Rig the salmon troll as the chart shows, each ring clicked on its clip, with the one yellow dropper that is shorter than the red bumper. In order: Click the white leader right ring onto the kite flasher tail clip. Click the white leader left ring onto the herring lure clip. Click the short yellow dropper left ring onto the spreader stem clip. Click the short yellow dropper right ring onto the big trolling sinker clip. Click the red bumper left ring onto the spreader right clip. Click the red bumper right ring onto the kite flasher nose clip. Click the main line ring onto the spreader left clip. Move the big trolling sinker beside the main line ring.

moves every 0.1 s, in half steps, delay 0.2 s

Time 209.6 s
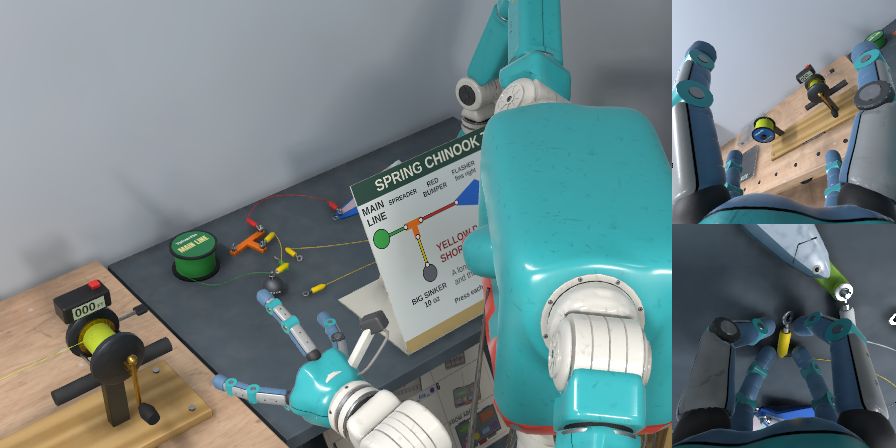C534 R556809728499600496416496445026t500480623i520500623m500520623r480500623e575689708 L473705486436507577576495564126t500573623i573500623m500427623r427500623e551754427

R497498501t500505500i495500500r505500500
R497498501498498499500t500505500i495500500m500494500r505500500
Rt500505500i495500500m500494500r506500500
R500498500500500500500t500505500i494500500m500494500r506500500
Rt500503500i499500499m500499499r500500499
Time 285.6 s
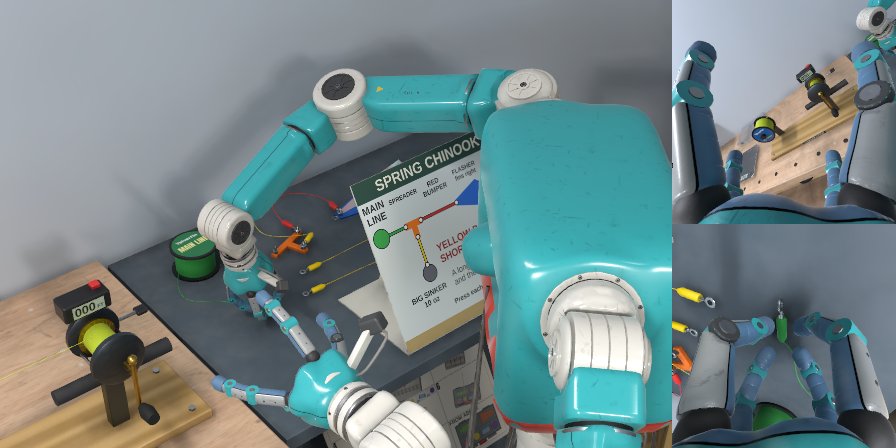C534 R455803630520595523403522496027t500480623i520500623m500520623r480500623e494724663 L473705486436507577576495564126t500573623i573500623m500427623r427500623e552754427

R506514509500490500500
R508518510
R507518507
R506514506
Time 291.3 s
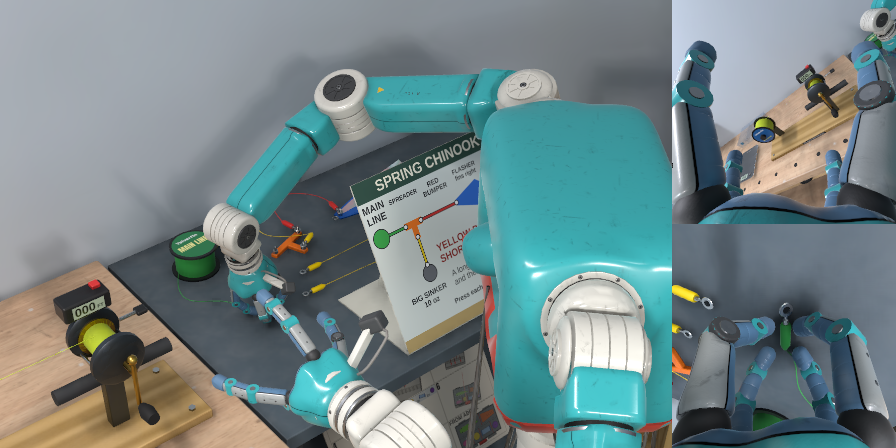C534 R456807632519595524403522491026t500480623i519500623m500520623r480500623e494725664 L473705486436507577576495564126t500573623i573500623m500427623r427500623e551754427

Ri502500501m500501501
R505508503m500502502
Ri503500502
Ri504500502m500503502
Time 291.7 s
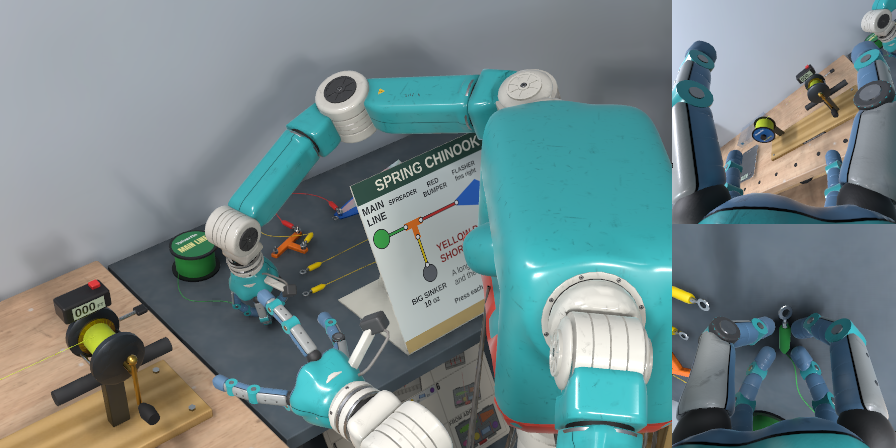C534 R456808632518595524403521490025t500480623i518500622m500518622r480500623e494726664 L473705486436506577576495564126t500573623i573500623m500427623r427500623e551754427

Rt500504500i500500502m500499502r504500500
Rt500505500i498500501m500498501r505500500
Rt500505500m500498501r505500500
Rt500505500i497500501m500497501r505500500
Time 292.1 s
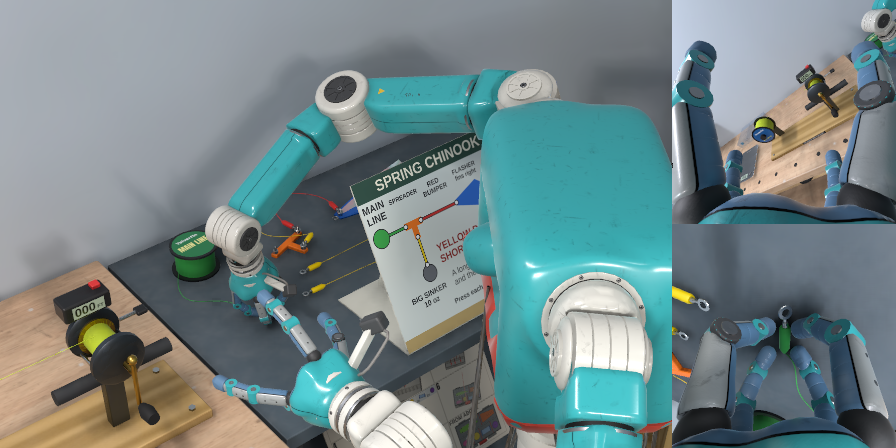C534 R456808632518595524403521490021t500482623i517500622m500517622r481500623e494726664 L473705486436506577576495564126t500573623i573500623m500427623r427500623e551754427

Rt500505500m500498501r505500500
Rt500505500i498500502m500498502r505500500
Rt500505497i496500498m500496498r507500496
Rt500506496i494500497m500494497r509500495
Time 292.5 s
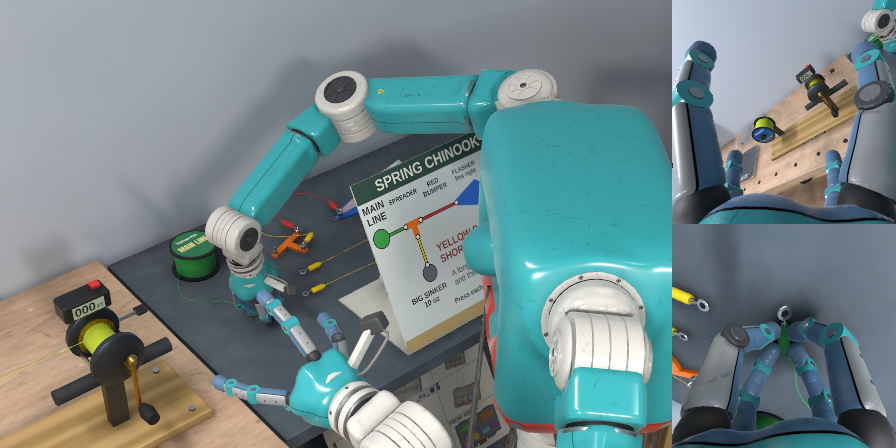C534 R457808632518595524403521490012t500487624i513500622m500513622r486500624e494726664 L473705486436506577576495564126t500573623i573500623m500427623r427500623e551754427

Rm500494496
Ri493500497m500493497
Rt500506497i492500496m500492496r509500496
Rt500507496i491500495m500491495r510500495
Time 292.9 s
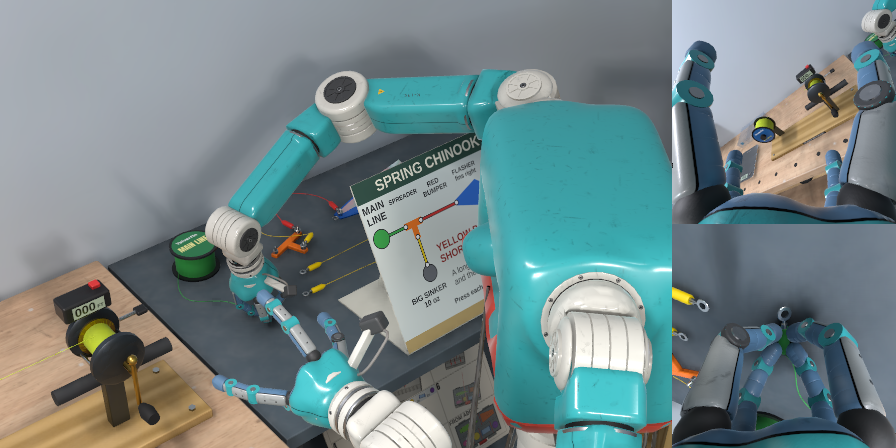C534 R457808632518595524403521490010t500488623i512500622m500512622r488500623e494726664 L473705486436506577576495564126t500573623i573500623m500427623r427500623e551754427

Rt500508496i490500494m500489494r511500494
R503502502i489500494m500488494r512500494
R503490502t500509495i487500493m500487493r513500493
R504476505498496499500t500510495i486500493m501486492r514500492
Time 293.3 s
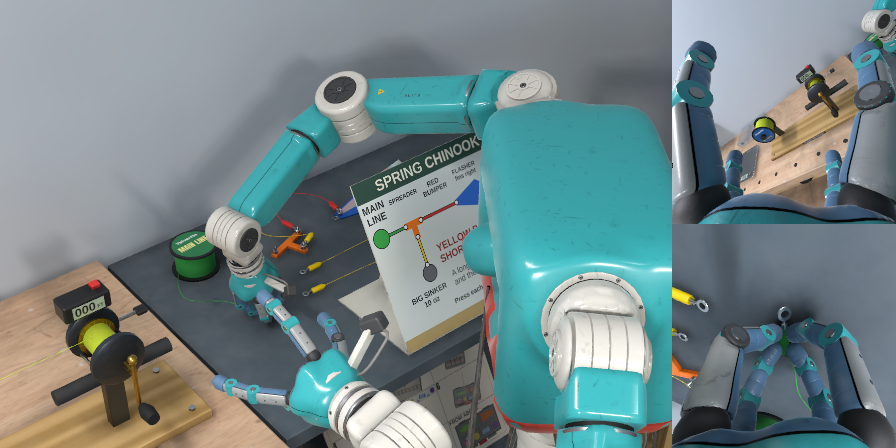C534 R457808632518595524403521490010t500489622i512500621m500512621r488500622e494726664 L473705486436506577576495564126t500573623i573500623m500427623r427500623e551754427

R503462507493482496500t500511494i485500491m501484491r516500491
R501460513486466493500i484500490m501483490r517500490e506472523
R502468523478452493500t500512493i482501489m501482489r518501489
R501476534475444495500i481501487m501481487r519501488
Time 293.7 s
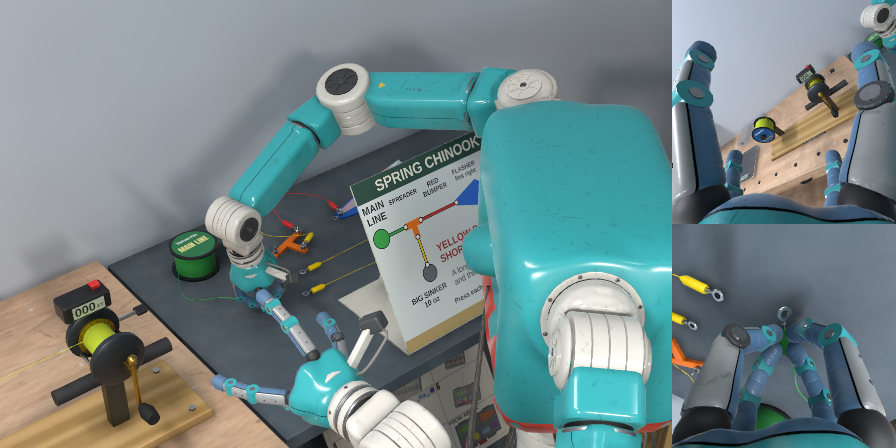C534 R457803633519596522405523481009t500489622i512500622m500512622r489500622e495723667 L473705486436507577576495564126t500573623i573500623m500427623r427500623e551754427

R502482540472438498500t500513492i480501487m501479486r520501487
R502488540473436504500i479501485m501478485r521501486
R503492538477434506500t500514491i478501484m501477484r522501485
R503494538480432508500t500515491i477501484m501476483r523501485
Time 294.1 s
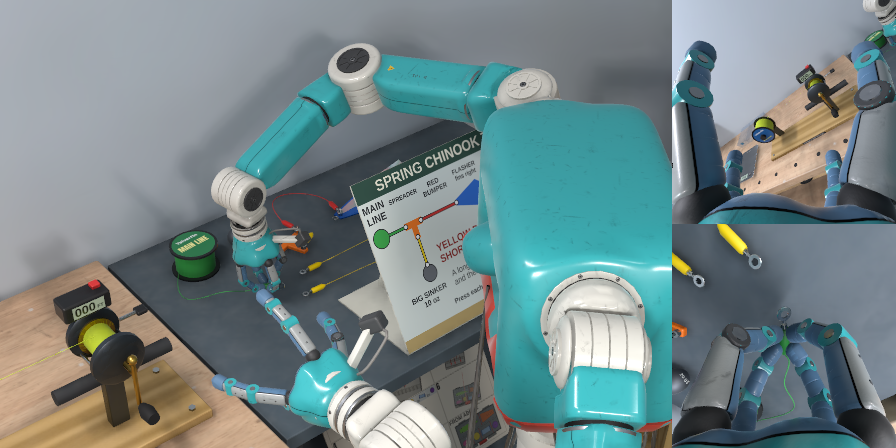C534 R457799640514598511422518439008t500490622i512500622m500512622r489500622e500719676 L473705486436507577576495564126t500573623i573500623m500427623r427500623e552754427

R503496538486430507500i476501483m501475482r524501484e532488538
R501496537491430503500t500516490i475501481m501474480r525501482e520488523
R501496537493430493500i474501480m501473479r526501481
R501496537494432484500t500517489i473501479m501472478r527501480
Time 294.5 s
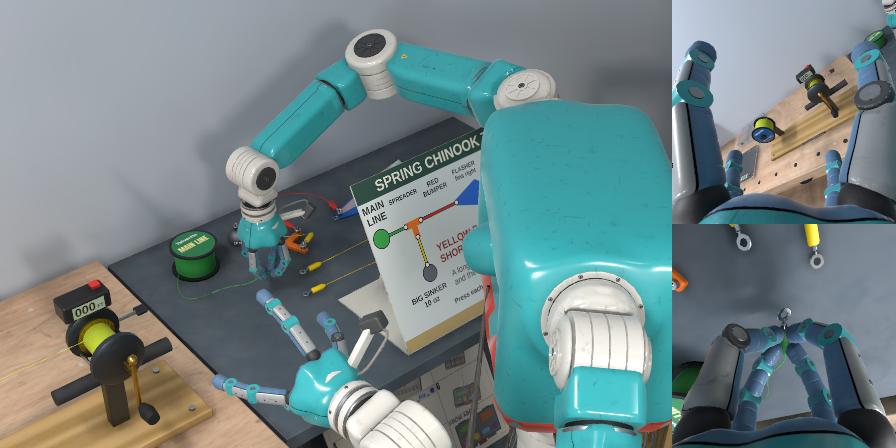C534 R457798648506600502461504408008t500490622i512500622m500512622r489500622e507717686 L473705486436507577576495564126t500573623i573500623m500427623r427500623e551754427

R500498536493432478500t500518488i472501478m501471477r528501479
R498498535491434474500t500520486m500472478r530500476
R499498538486436474500t500520485i471500477m500471476r530500475
R500500539482438473500t500521484i470500476m500470475r531500474
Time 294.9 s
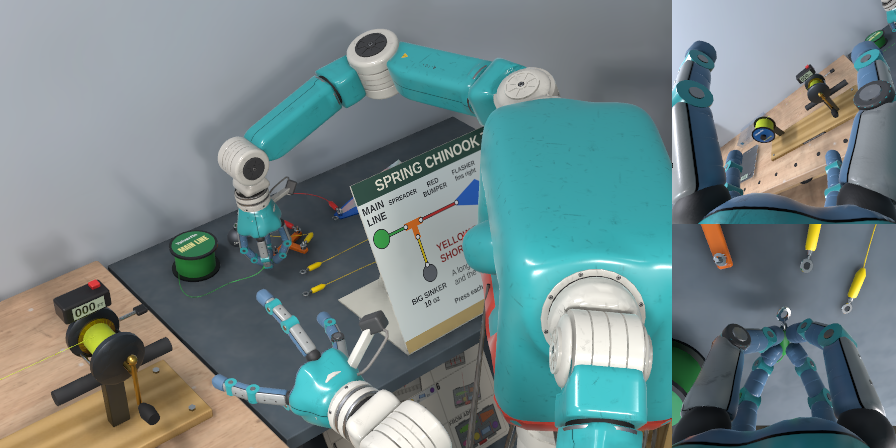C534 R457798656517599502511500401008t500491621i512500622m500512622r489500622e508718687 L473705486436507577576495564126t500573623i573500623m500427623r427500623e552754428

R500502539480444477500
R501504534481452482500
R501506527483462489500
R503510517486472493500t500516489i476500483m500475482r526500481
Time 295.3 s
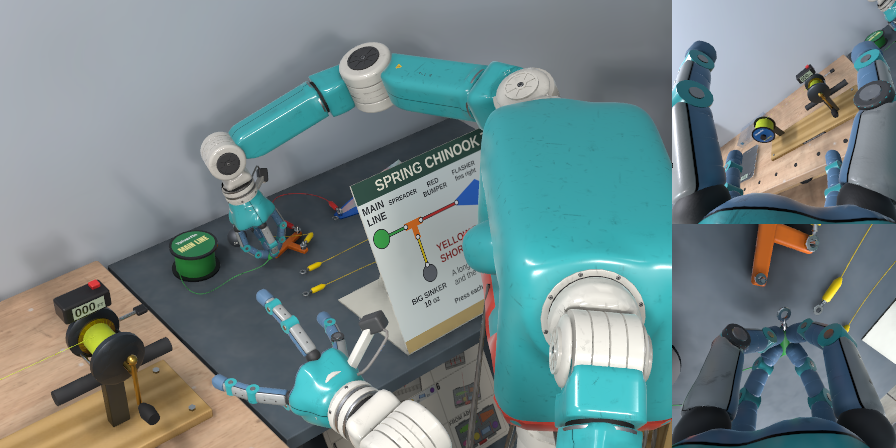C534 R457799664534594500550482415008t500491621i512500622m500512622r489500622e505722682 L473705486436507577576495564126t500573623i573500623m500427623r427500623e552754428

R502508508492484497500t500515491i478500485m500477485r524500484
R501502503498494499500
Rm500477484
hold
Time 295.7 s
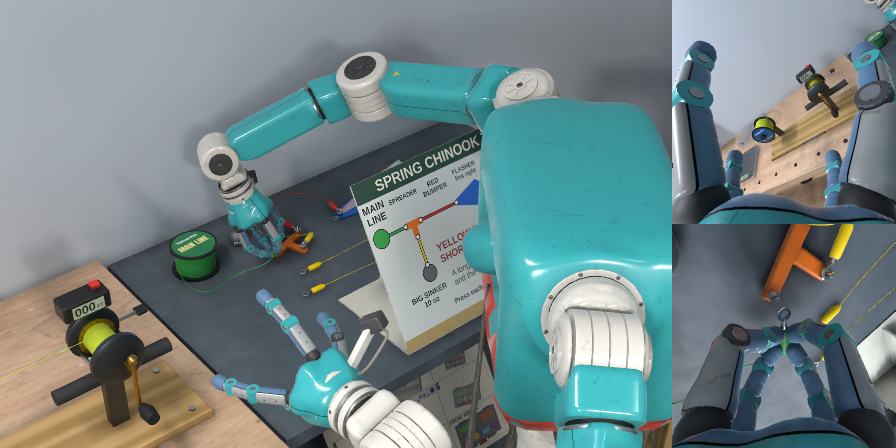C534 R457801667539592498563473427008t500491621i512500622m500512622r489500622e503725680 L473705486436507577576495564126t500573623i573500623m500427623r427500623e552754428

R502498501
R502502504499500497500
R503506509499500494500
R502508508500500493500
R501510506
